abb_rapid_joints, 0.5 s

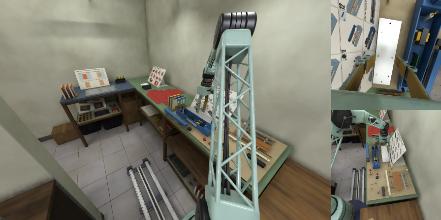R joints 45 42 85 1 53 -46, 642 -615 89, 0 1 -100, -1 100 1, 81. Torso joints 46. Base. Camera 56 162 648, 72 -45 -53, -53 -85 0
MoveAbsJ [45.3,42.1,85.0,0.7,53.4,-46.0], vmax, fine, tool0;
g_MoveTo 80.9;
Set_torso [45.8];
Set_base [0.0,0.0,0.0];

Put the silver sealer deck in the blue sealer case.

MoveAbsJ [45.2,42.3,85.8,0.3,52.0,-45.3], vmax, fine, tool0;
Set_base [-0.2,0.0,0.0];
